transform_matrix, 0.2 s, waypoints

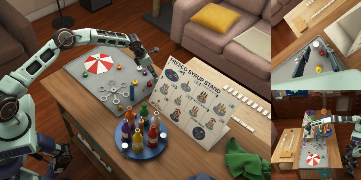R 745 295 92, 42 4 -90, 9 -100 0, 50. Base. Camera 376 -715 1184, 16 63 -76, 97 -26 -1
matrix: 0.901 0.087 0.424 0.745 0.078 -0.996 0.040 0.295 0.426 -0.003 -0.905 0.092; gripper: 0.050
base: 0.000 0.000 0.000

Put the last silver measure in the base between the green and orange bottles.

matrix: 0.901 0.087 0.426 0.745 0.077 -0.996 0.041 0.295 0.428 -0.004 -0.904 0.092
